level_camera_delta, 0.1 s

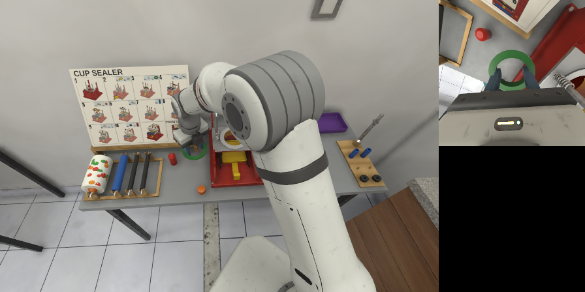R -93 612 440, 0 100 1, 77 -1 63, 46. Base. Head 36 53. Camera 736, 0 80 60, 100 0 0

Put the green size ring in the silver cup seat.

R518454492502492499507 B500500500
